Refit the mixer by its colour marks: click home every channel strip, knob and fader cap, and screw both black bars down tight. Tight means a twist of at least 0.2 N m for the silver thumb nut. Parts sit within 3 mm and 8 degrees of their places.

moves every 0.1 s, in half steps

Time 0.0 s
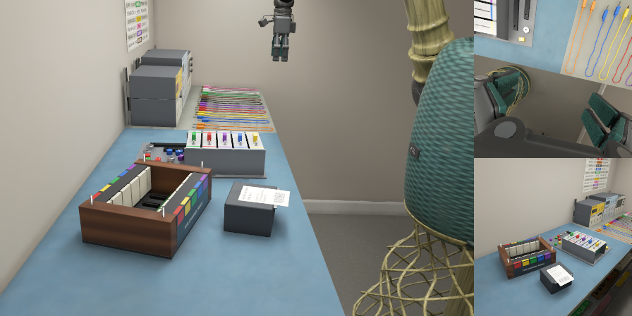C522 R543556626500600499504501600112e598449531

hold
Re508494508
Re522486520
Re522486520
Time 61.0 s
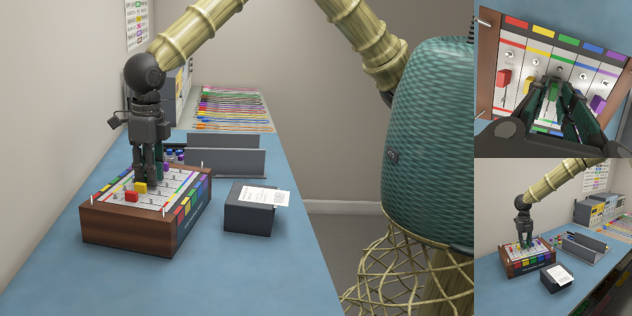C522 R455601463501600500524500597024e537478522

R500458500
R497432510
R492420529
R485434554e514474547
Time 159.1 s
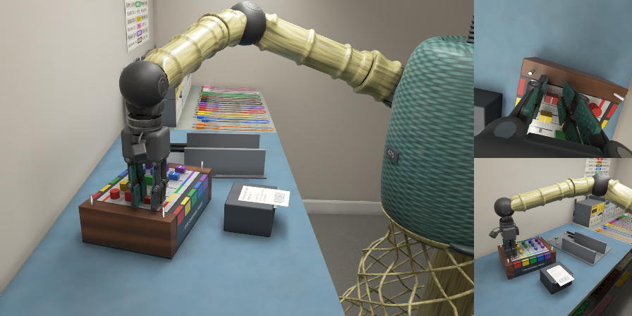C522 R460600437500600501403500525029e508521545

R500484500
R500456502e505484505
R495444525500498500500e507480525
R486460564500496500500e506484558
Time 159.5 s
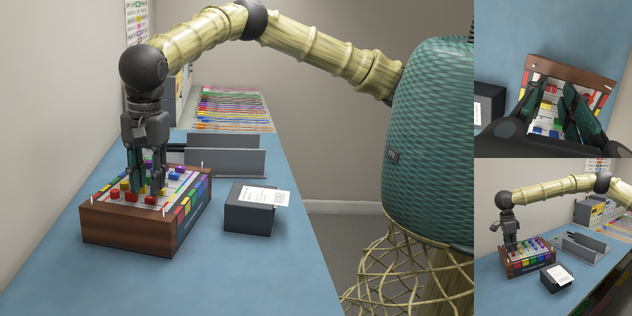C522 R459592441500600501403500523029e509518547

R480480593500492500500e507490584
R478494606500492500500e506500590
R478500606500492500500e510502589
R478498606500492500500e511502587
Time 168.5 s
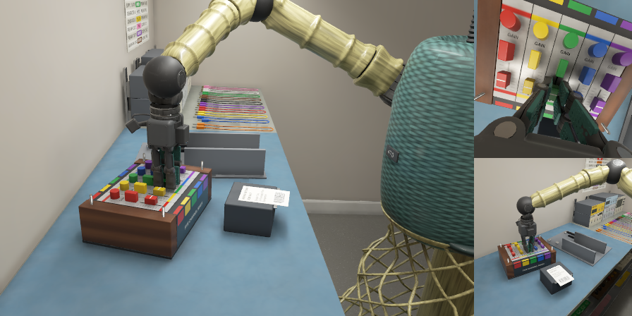C522 R466601461500600501524499597014e515506564

hold
hold
hold
R500484500e501500506
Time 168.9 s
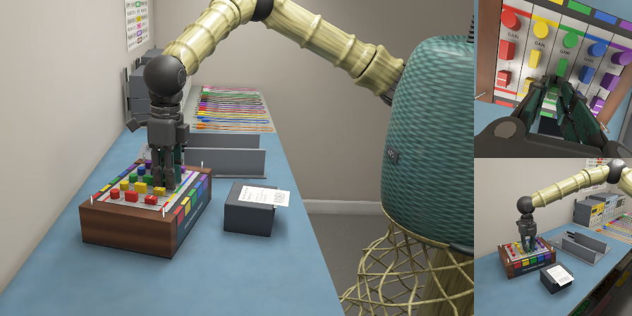C522 R466601461501600501524499597024e515506564

R500456500e507488507
R498440516500498500500e515478520
R498440545500496500500e520476544
R493458573500494500500e521484568
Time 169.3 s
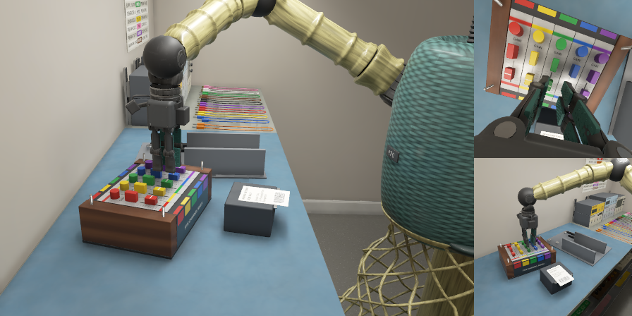C522 R466590465500600501523499597024e518503569

R490480596500494500500e521496582
R491498604500494500500e522504588
R491500604500492500500e523506586
R491498602500492500500e525508583
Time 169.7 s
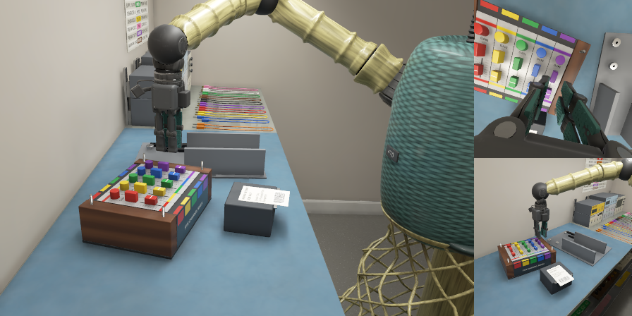C522 R464588487500600500518500598024e523503588

R491500602500492500500e526512579
R491502604502492500500e530512579
R491500604502494498500e532514576
R491498604502494498500e534514574
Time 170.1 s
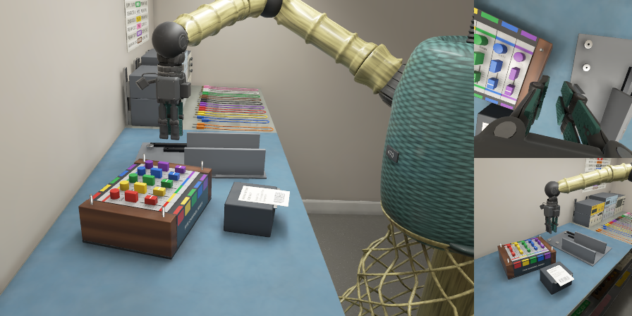C522 R462588509500600500513500599024e530505605

R489498604500492500500e536516574
R491500604500492502500e538518572
R491502604502492500500e537520568
R491504604502494500500e537522564
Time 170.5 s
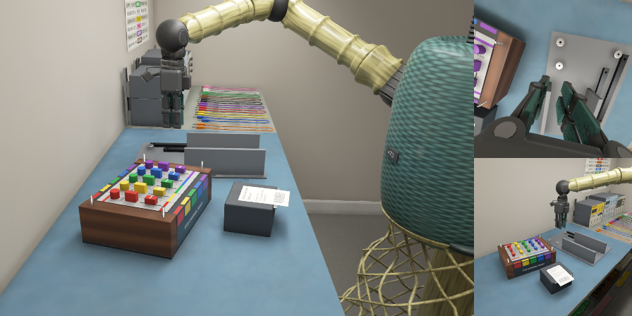C522 R460588532500600500507500600024e538510621

R491506602502494500500e536522560
R491512602502492500500e538526560
R491516600500492500500e535528554
R491524600500494500500e535530552
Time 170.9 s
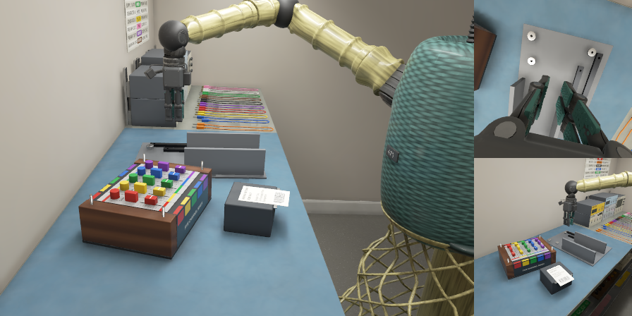C522 R458591554500600500501500600024e546515634

R492530596502494500500e532530546
R492542592502494502500e530534543
R493556586500494502500e525538539
R493568571500494500500e516538530
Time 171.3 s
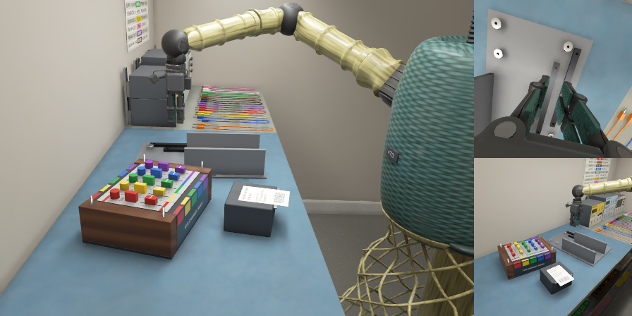C522 R456600574500600499497501600024e553523644

R497580553502496500500e507534519
R498578533e500532512
R500564514
R501540504500498500500
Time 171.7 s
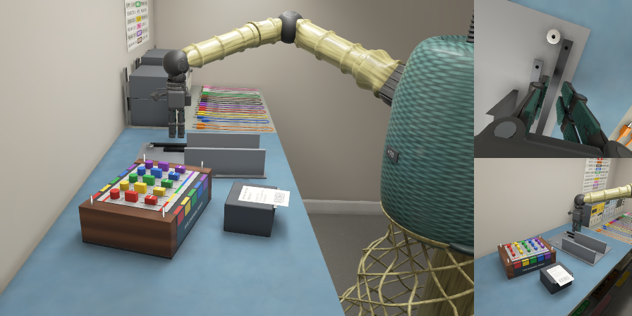C522 R455616583500600500495500600024e553530647

R500518500
hold
hold
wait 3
R502496498
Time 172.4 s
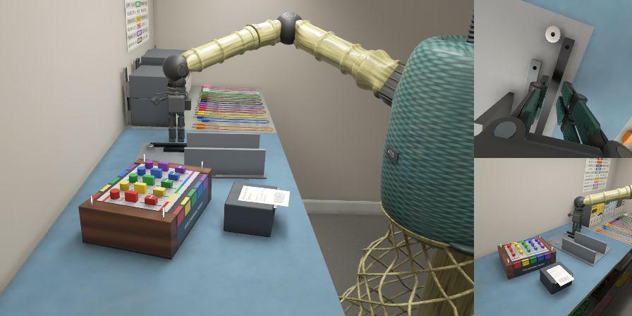C522 R455618583500600500494500600024e552530647

hold
R500498498
R500500498
hold
hold
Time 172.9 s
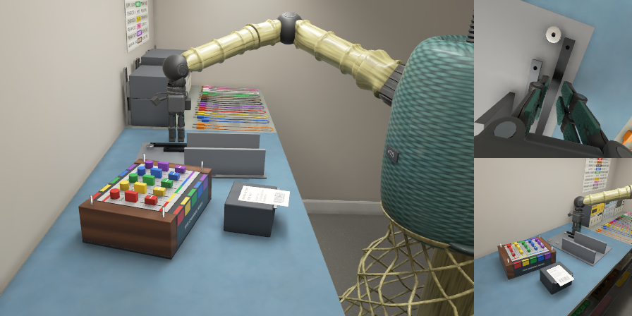C522 R455618583500600500494500600024e552530647

R500510500
R500522502
R500526502
R502524500
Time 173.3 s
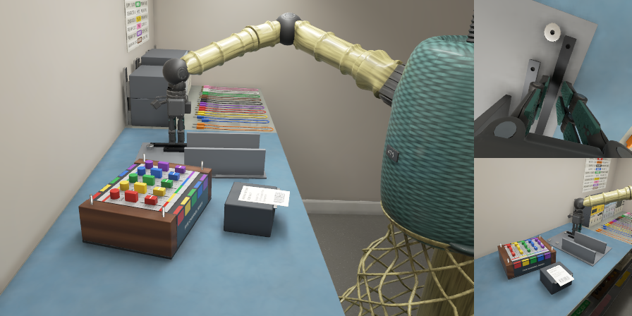C522 R455622583501600500494500600024e552531647

R502514498
hold
hold
hold
R500498500500500502476
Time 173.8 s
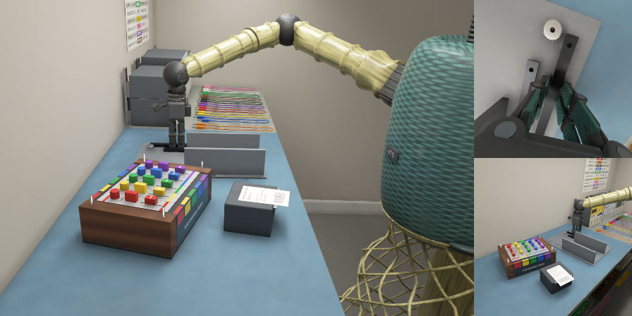C522 R455624583500600500494500600024e551532646

hold
hold
hold
hold
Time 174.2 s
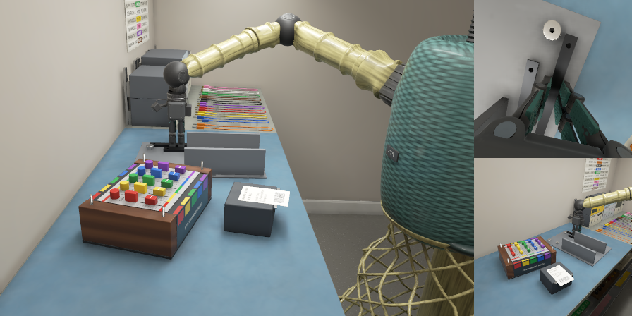C522 R455624583500600500494500600017e552532647

hold
R502484498e502502502
R502454498e508490503
R499422496e510478501
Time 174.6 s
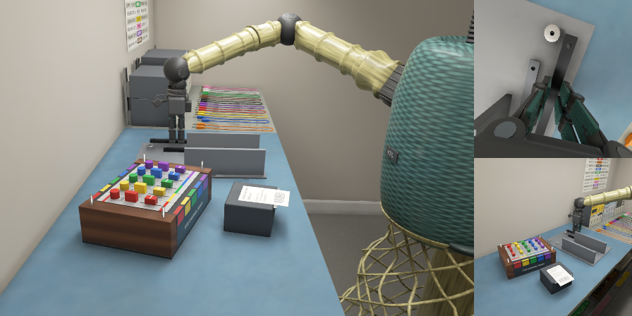C522 R455618583499600500494500600017e553531647

R499400492e510468497
R497396478500496498500e503464490
R495402458500488498500e491462477
R489420435502482500500e475462463
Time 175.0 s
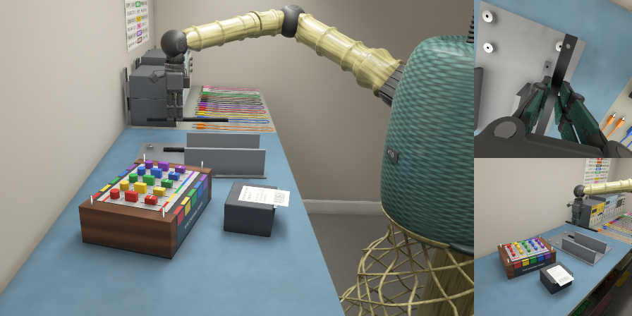C522 R454596577500600499488500599017e553524645

R487444415502476500500e462468453
R485466401500472500500e452472444
R484486393500470500500e448482440
R484496393500470500500
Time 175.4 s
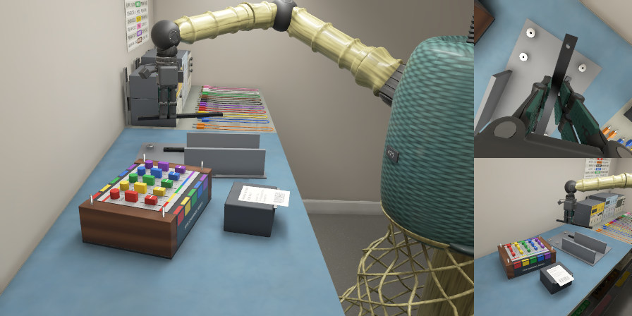C522 R451590556500600501468500595017e544518634

R484498393500470500500
R484498393500468500500e449492432
R486498391500468500500e448498430
R484498393498470500500e450498428
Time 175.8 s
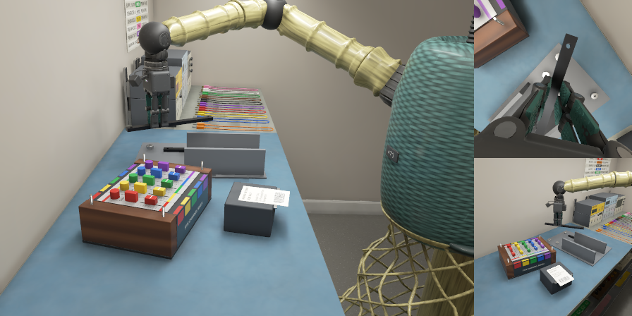C522 R447590533500600501446500584017e533515619

R484498393498470500500e452498426
R484498393500470500500e456500423
R484500391500468500500e457502419
R484498391500468500500e459504417
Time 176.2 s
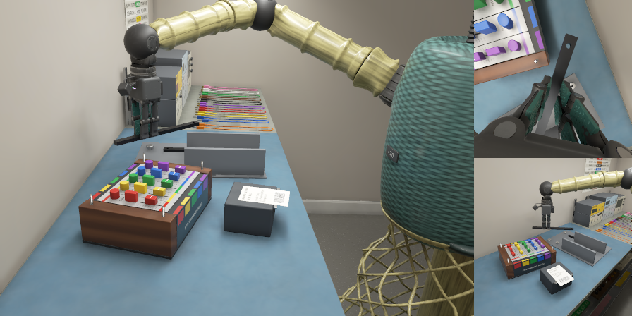C522 R443590509501600500428500569017e523515601

R484498393500470500500e461508416
R484500393500470502500e465508414
R484500393498470502500e469508413
R484498393500470500500e470512409
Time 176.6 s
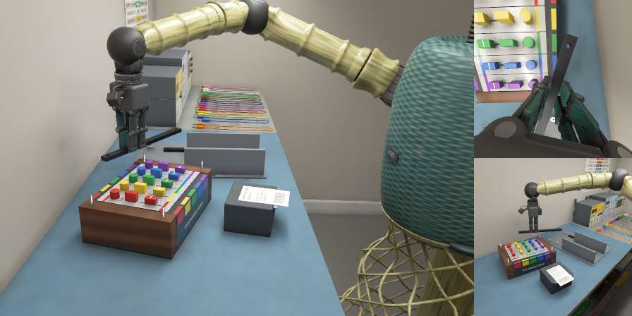C522 R440590486501600500414501552017e515517582

R484498393500470500500e471516405
R484504393500470502500e475518404
R484506395500470502500e479520404
R487512413500474500500e485522417
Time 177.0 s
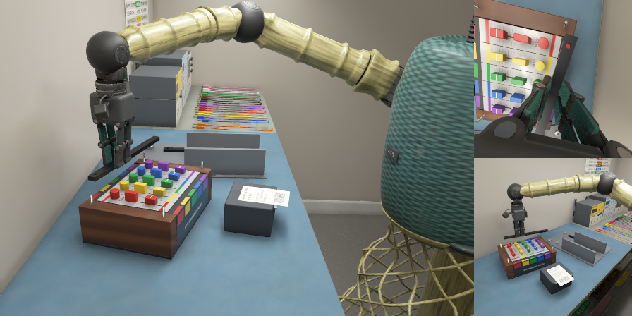C522 R436591464501600501405501531017e509521561

R490522439498482500500e489522443
R494520467498490502500e492518469
R496508488e499506492
hold
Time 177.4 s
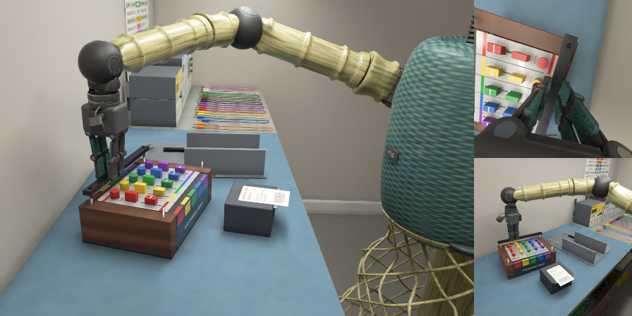C522 R435595457501600500403501524017e507525553

hold
hold
hold
R500500502
hold
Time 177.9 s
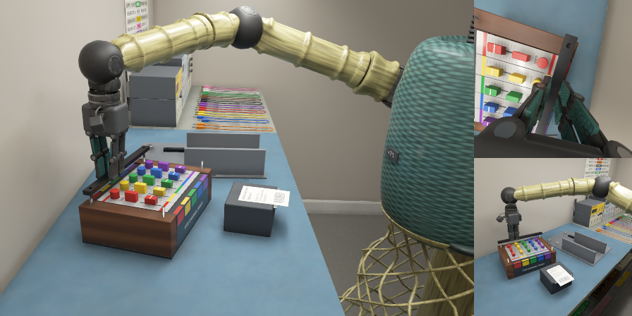C522 R435595457500600500403500525017e507525553

hold
hold
R502502500
R502508498
R500512498
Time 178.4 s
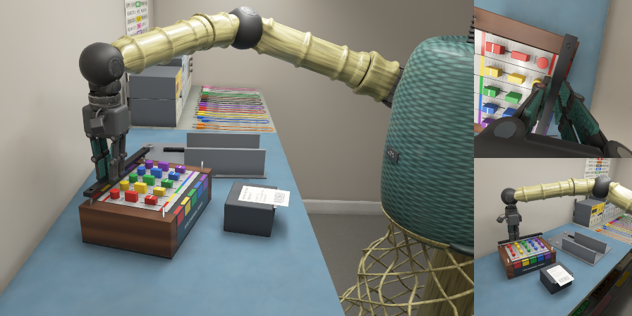C522 R435596457500600500403500525017e507525553

R500510498
R500506500
hold
hold
hold
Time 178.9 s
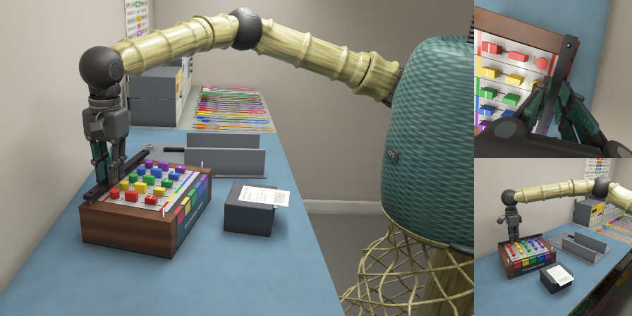C522 R435598457500600500403500525017e507526553

R500504500
R500510500
R500514500
R500514500
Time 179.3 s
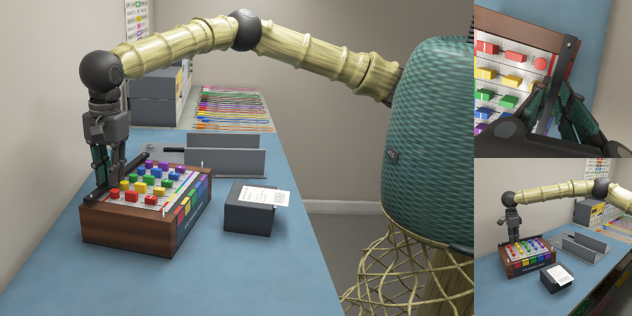C522 R435600457500600500403500525017e507527553

R500512500
R500510500
R500506500
hold
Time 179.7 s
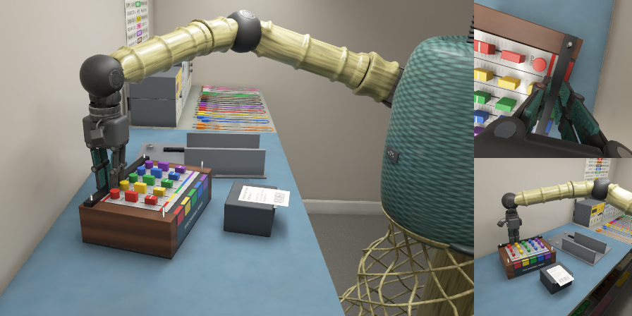C522 R435602457500600500403500525017e506527553

hold
R500502500502500500510
R500502500502500500504
R500486500
R502454498e506482499
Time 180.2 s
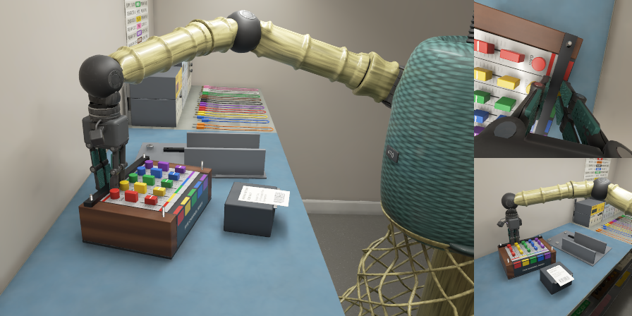C522 R435602458501600500403501525022e507527552

R504430514500504502500e510468515
R509430541500512500500e515462540
R514448573500522500500e517464568
R516476595500530500500e520472590
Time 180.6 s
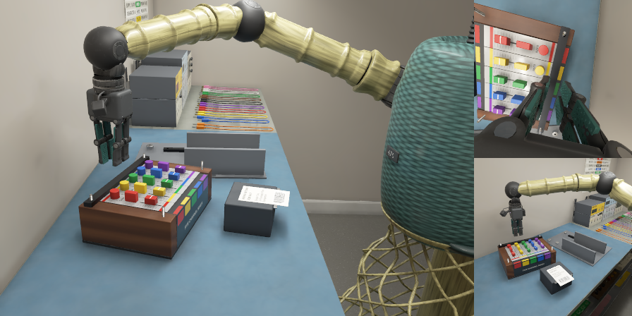C522 R436589463500600500405500531021e510520561

R518494607500534500500e523478600
R520500610500534498500e525484600
R520498608500534498500e529486597
R520500610500534498500e533488595
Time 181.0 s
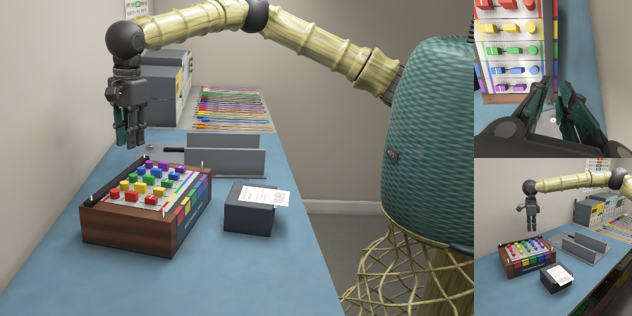C522 R440587486500600500415500553021e515516582

R518500611500534500500e536490592
R518500611500536500500e538492588
R520498608502536498500e541494583
R520498608502534498500e543496581
